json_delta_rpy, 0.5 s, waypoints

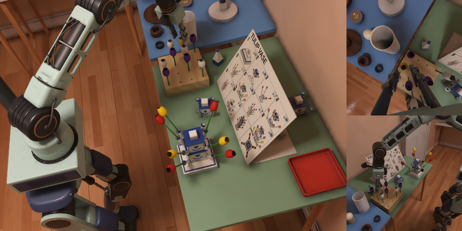R 515 481 130, 14 14 -98, 72 -70 0, 38. Base. Camera 407 -663 1212, 0 57 -82, 97 -19 -13

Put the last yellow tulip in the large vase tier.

{"arm": {"position": {"x": 5.6, "y": 5.2, "z": -35.9}, "rotation": {"roll": 0.2, "pitch": -0.4, "yaw": -0.5}}, "base": {"forward": 0.1, "left": 0.1, "turn_left": 0.0}}
